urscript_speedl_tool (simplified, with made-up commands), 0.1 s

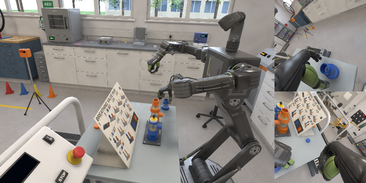R 130 443 1255, -1 100 1, -87 -1 -50, 0, tips 16 42 103, 19 51 106, 7 44 62, -10 43 56, -22 42 51. L 222 613 1170, 0 100 -1, 66 -1 -75, 74, tips 15 -2 125, 23 -91 126, 6 -91 125, -10 -41 66, -22 -39 60. Base. Camera 692, 1 43 90, 100 -3 0

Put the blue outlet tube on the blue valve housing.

right: speedl(in_tool([0.000, 0.000, 0.000, 0.00, 0.00, 0.00]), a=5)
right: rq_move(254)
right: set_thumb([-0.008, -0.051, 0.025])
right: set_index([-0.005, 0.045, 0.025])
right: set_middle([0.000, 0.000, 0.000])
right: set_ring([0.001, 0.005, -0.012])
right: set_little([0.000, 0.000, 0.000])
left: speedl(in_tool([0.030, -0.003, 0.096, 0.00, 0.00, 0.00]), a=5)
left: rq_move(62)
left: set_thumb([0.000, -0.015, 0.000])
left: set_index([0.000, 0.021, 0.000])
left: set_middle([0.000, 0.028, 0.000])
left: set_ring([0.000, 0.000, 0.000])
left: set_little([0.000, 0.000, 0.000])
set_base([0.000, 0.000, 0.00])
